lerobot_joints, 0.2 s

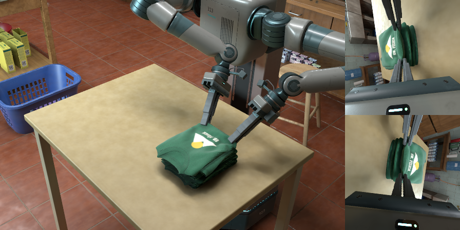R joints 107 -20 -109 112 -129 78 45, 462 278 94, 65 31 -69, 72 3 69, 6. L joints 81 102 -94 143 -121 39 -42, 457 407 93, 67 -26 -70, -73 -3 -69, 6. Torso joints 591. Base. Camera 1310 1101 936, -53 -63 -57, -77 64 1
{"right_j1.pos": 107.1, "right_j2.pos": -20.1, "right_j3.pos": -108.5, "right_j4.pos": 111.6, "right_j5.pos": -129.3, "right_j6.pos": 78.4, "right_j7.pos": 45.2, "right_grip.pos": 4, "left_j1.pos": 81.4, "left_j2.pos": 102.5, "left_j3.pos": -93.9, "left_j4.pos": 142.6, "left_j5.pos": -120.9, "left_j6.pos": 38.9, "left_j7.pos": -42.0, "left_grip.pos": 5, "t1.pos": 590.7, "forward.pos": 0.0, "left.pos": 0.0, "turn_left.pos": 0.0}

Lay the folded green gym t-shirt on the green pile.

{"right_j1.pos": 106.8, "right_j2.pos": -19.8, "right_j3.pos": -107.8, "right_j4.pos": 111.7, "right_j5.pos": -128.1, "right_j6.pos": 77.8, "right_j7.pos": 44.8, "right_grip.pos": 2, "left_j1.pos": 83.7, "left_j2.pos": 102.7, "left_j3.pos": -94.9, "left_j4.pos": 142.9, "left_j5.pos": -118.2, "left_j6.pos": 41.0, "left_j7.pos": -43.5, "left_grip.pos": 3, "t1.pos": 590.5, "forward.pos": 0.0, "left.pos": 0.0, "turn_left.pos": 0.0}
